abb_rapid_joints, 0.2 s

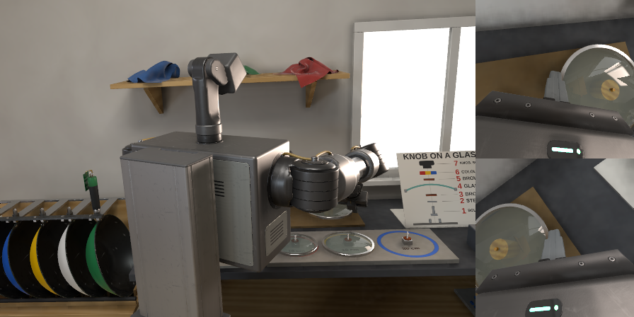R joints 85 8 -119 46 -33 -9 -50, 815 -161 847, 64 6 -77, 9 -100 0, 0. L joints 83 -9 -118 32 -46 -14 -37, 793 56 849, 63 6 -77, 9 -100 0, 0. Torso joints 718. Base. Camera -729 -557 1497, 82 51 -26, 51 -86 -5
T_ROB_R: MoveAbsJ [85.4,8.0,-119.4,46.0,-33.5,-9.0,-49.9], vmax, fine, tool0;
T_ROB_R: g_MoveTo 0.0;
T_ROB_L: MoveAbsJ [83.2,-9.3,-117.6,32.4,-45.6,-13.7,-37.0], vmax, fine, tool0;
T_ROB_L: g_MoveTo 0.0;
Set_torso [717.9];
Set_base [0.0,0.0,0.0];

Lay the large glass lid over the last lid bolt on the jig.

T_ROB_R: MoveAbsJ [85.3,7.3,-119.2,45.4,-33.7,-9.0,-49.8], vmax, fine, tool0;
T_ROB_L: MoveAbsJ [82.7,-10.7,-117.7,29.9,-45.6,-12.9,-37.7], vmax, fine, tool0;
T_ROB_L: g_MoveTo 0.4;
Set_base [0.1,0.0,0.0];
